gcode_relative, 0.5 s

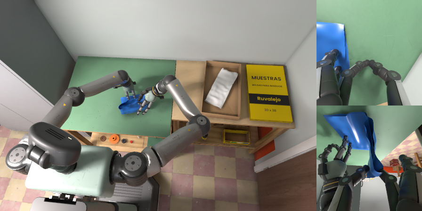R 531 -151 958, -10 70 -71, -97 -21 -7, 0, tips 0 -8 146, 23 77 145, 0 9 149, -23 87 141. L 690 -44 842, 33 8 -94, 91 22 34, 0, tips 0 7 144, 23 -78 145, 0 -5 147, -23 -78 145. Base. Camera -48 -402 2150, 42 10 -90, 10 -99 -6

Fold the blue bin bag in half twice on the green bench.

T1 G91 G1 X21.1 Y4.8 Z-8.7 A-0.6 B1.9 C0.0 S0.0
